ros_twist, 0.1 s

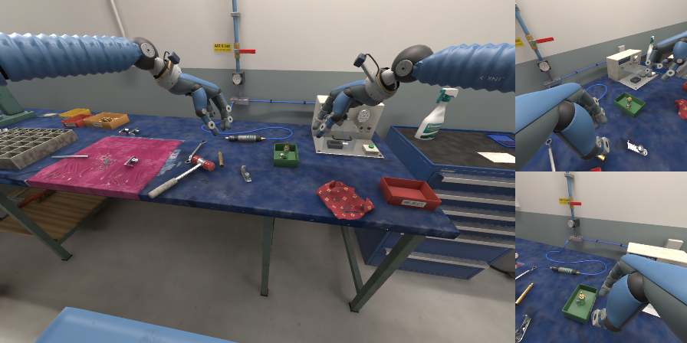R 819 -116 200, -4 47 -88, 100 9 0, 22, tips 27 42 198, 28 109 200, 11 70 120, -18 65 107. L 770 272 200, -13 -35 -93, -94 34 0, 36, tips 26 -44 198, 41 -105 200, 11 -106 199, -18 -65 106. Camera 108 15 491, 79 13 -59, 16 -99 0

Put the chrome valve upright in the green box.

finished: true
